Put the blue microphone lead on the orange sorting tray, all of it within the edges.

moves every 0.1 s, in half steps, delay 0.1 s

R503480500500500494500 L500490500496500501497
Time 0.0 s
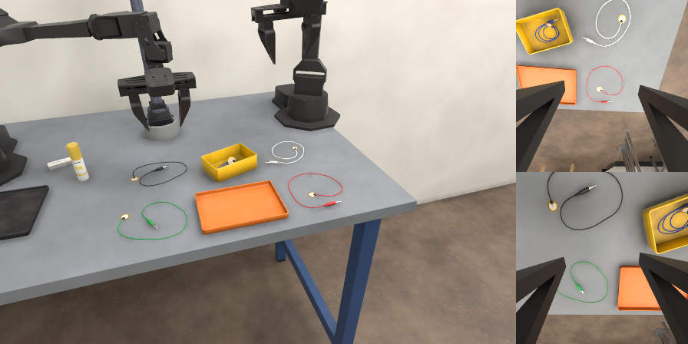C533 R446581422498600500593502536066 L514551440500600501594499535066

R496478498 L492500499496498501500
R489478496 L478518495497494503493
R474476491 L454542492497488503500
R459466482 L433568489498484501494
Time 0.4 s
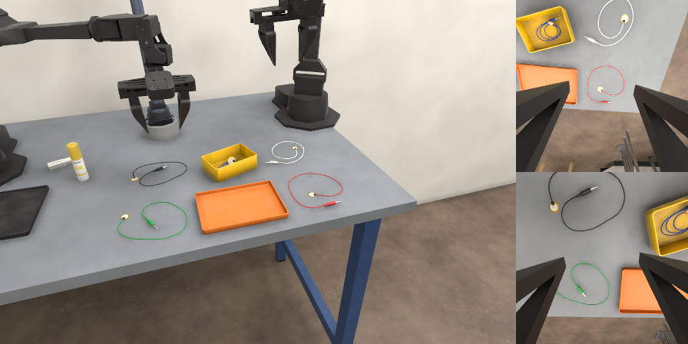C533 R444583422496600501593503536066 L512554439500600500592500539058

R445462476 L416586487500482503500
R437464469 L409596488500480503495
R434468469 L409600488500480503500
R436470471 L409602488500478503495
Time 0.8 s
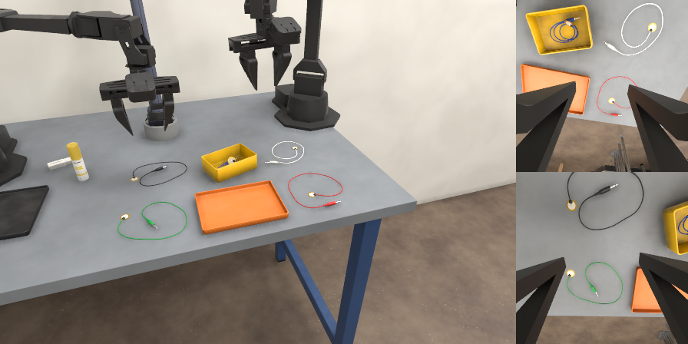C533 R436582418497600501593503536066 L500567437499600501587500549047

R445472476 L410604487500480503500
R457474484 L410604487498480504496
R473474489 L414604489498482504500
L417602489498484504500
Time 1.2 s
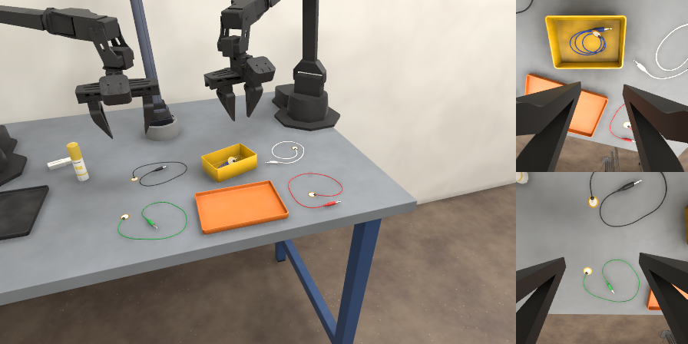C533 R428582414497600501593502535066 L486584435498600501580501559038

L428590490500490503500
R497474500 L444572493
L462546493
L478518492497498503500
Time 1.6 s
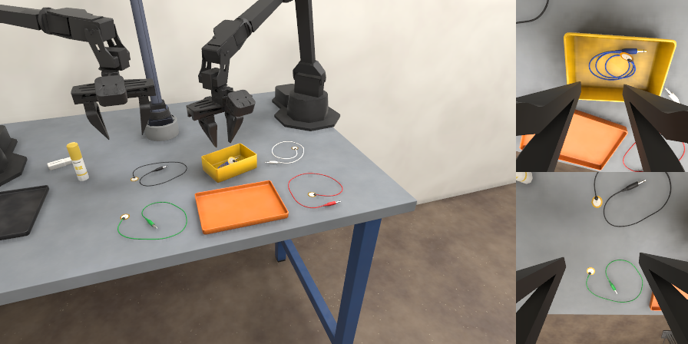C533 R426582414497600501593502535066 L475599434498600502577500564038

R500474500
L491492492
L492492494
L495502494
L498516494498502504500
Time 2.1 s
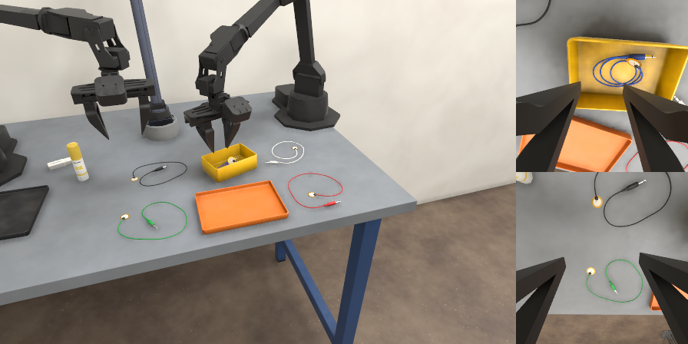C533 R426582414497600501593502535066 L474602434498600502576501565038

L500536497500502503500
L503550500
L506552500501500502500
L504548499
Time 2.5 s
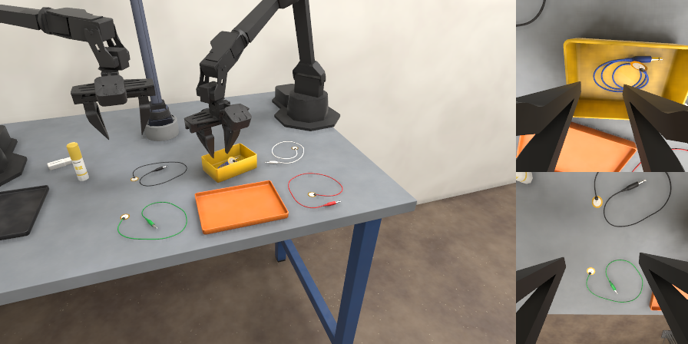C533 R426582414497600501593502535066 L474607434497600502577501564038

L504544499
L503538497
L500528497
L500516497
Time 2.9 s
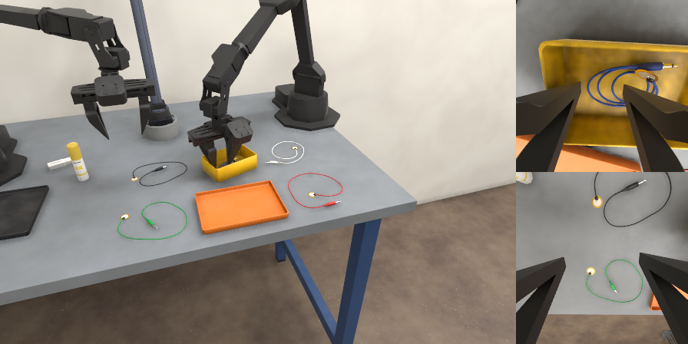C533 R426582414497600501593502535066 L475615434497600503577501564038

hold
hold
L507502502498500501481
L511502507498500501475
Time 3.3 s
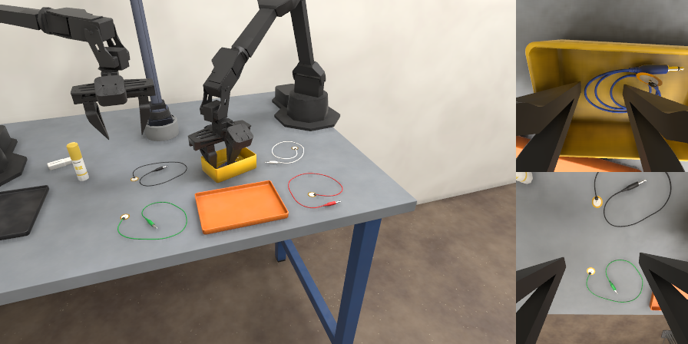C533 R426582414497600501593502535066 L474616434497600503577501564038

L515502508
L513502510500500500475
hold
L505502506
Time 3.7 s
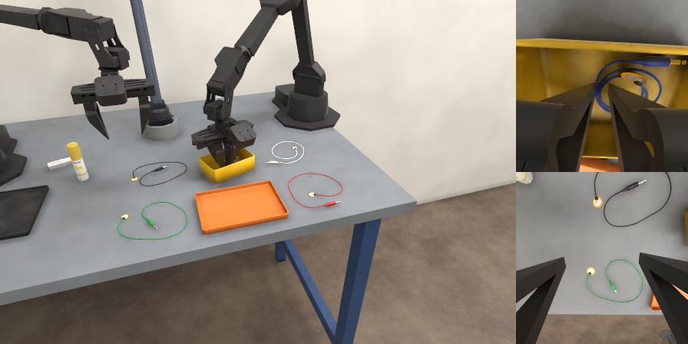C533 R426582414497600501593502535066 L476616435496600502577501564007

hold
L504498505
L504482505500500500500
L507458505
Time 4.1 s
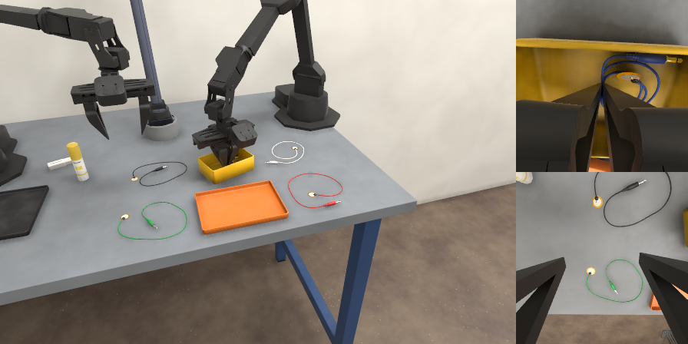C533 R426582414497600501593502535066 L477616435496600502577502564001

L507422505498500501500
L504384499
L499356490491498505500
L497346487490498506500
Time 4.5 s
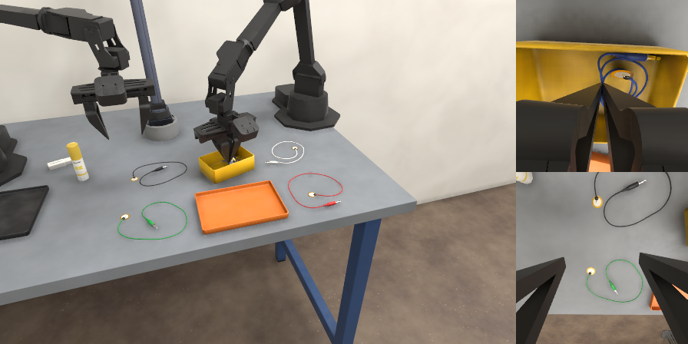C533 R426582414497600501593502535066 L478611437498600505577498563001

L497344487
L498348488
L499366490491498505500
L499390493
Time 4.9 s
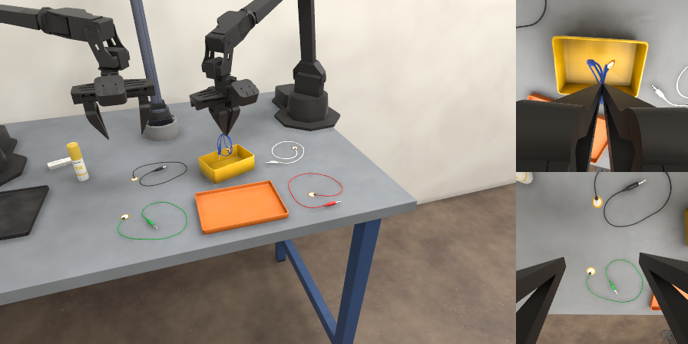C533 R426582414497600501593502535066 L478590437497600504577500563001

L500420494
hold
hold
hold
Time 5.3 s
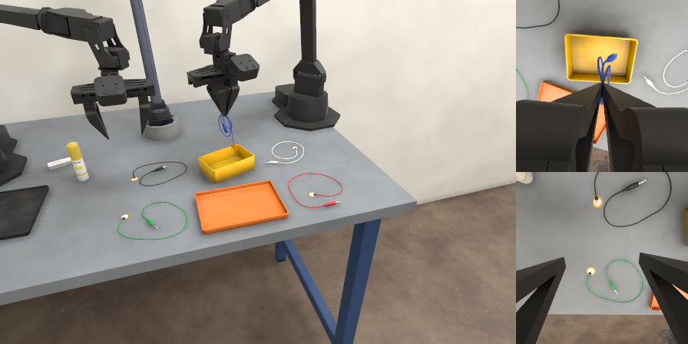C533 R426582414497600501593502535066 L478580436497600503577500564001

hold
hold
hold
hold
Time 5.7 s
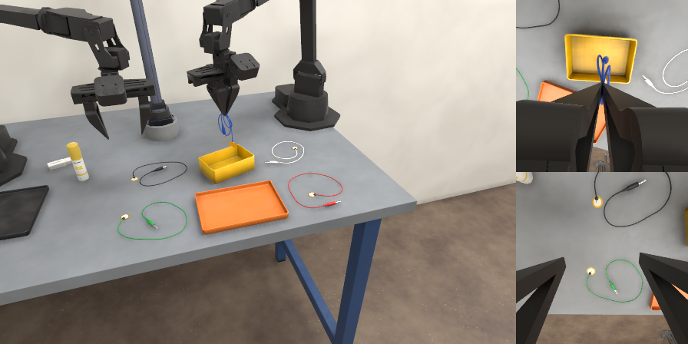C533 R426582414497600501593502535066 L478580436497600503577500564001

hold
hold
hold
hold
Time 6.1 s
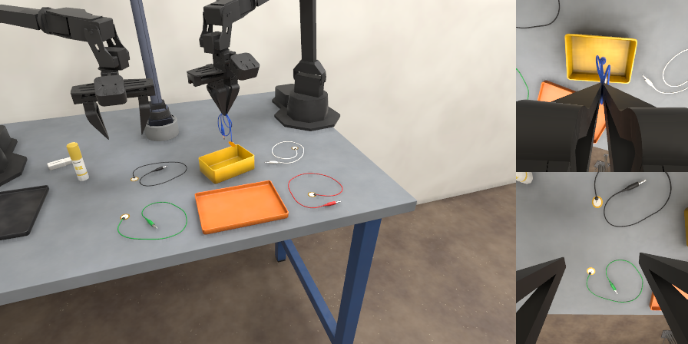C533 R426582414497600501593502535066 L478580436497600503577500564001

hold
hold
hold
L506474476491506505500
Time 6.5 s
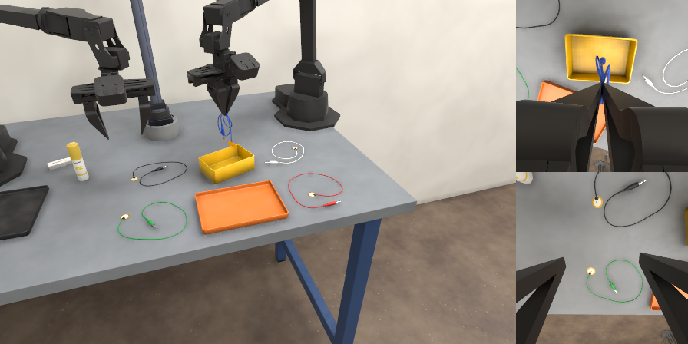C533 R426582414497600501593502535066 L478580436497600503577500564001

L514480454491512505500
L526490423493518504500
L535508399494522502500
L544518384497526503500
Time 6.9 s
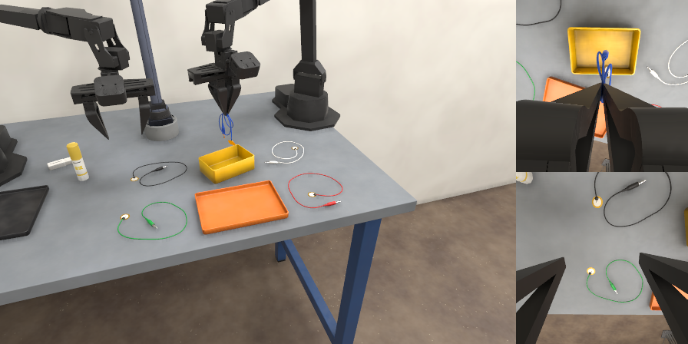C533 R426582414497600501593502535066 L480579432496600501581502559001

L547522376496528501500
L549526375496528501500
L544532379496526501500
L534544403496522501500
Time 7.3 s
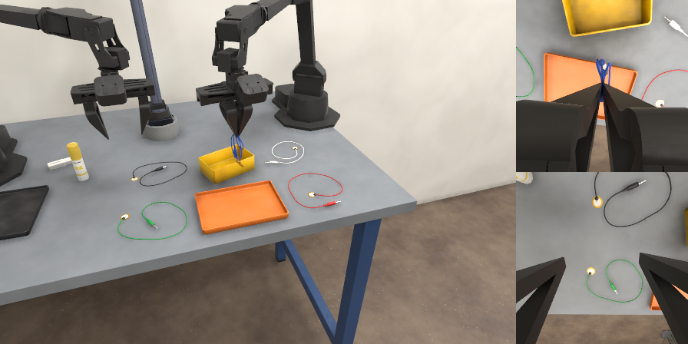C533 R426582414497600501593502535066 L487585413496600502590503544001

L517556430497514500500
L492560457496508501500
L470558471
L457552474
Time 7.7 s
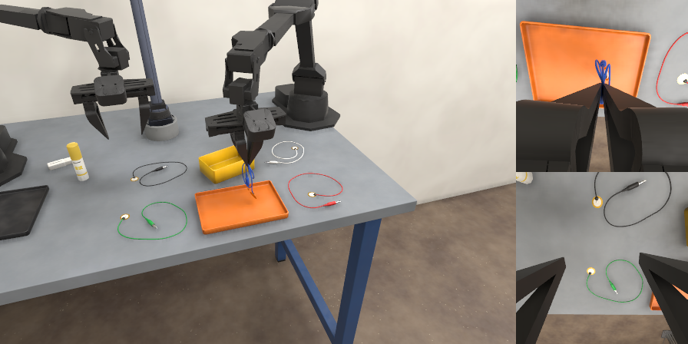C533 R426582414497600501593502535066 L492595401497600503594502535001

L448548476
L444546477
L445546478
L449540480
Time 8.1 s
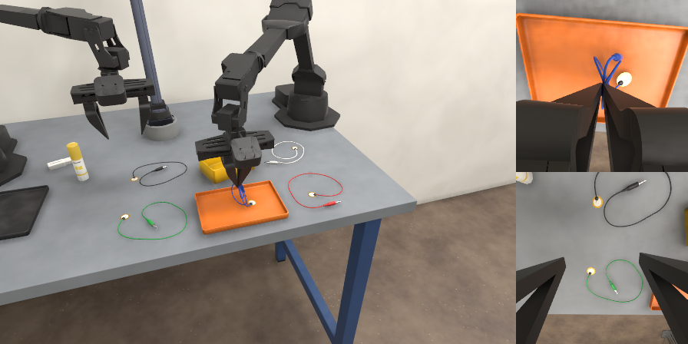C533 R426582414497600501593502535066 L485606398497600503594502534001

L456532482
L469514485
L481500487
hold
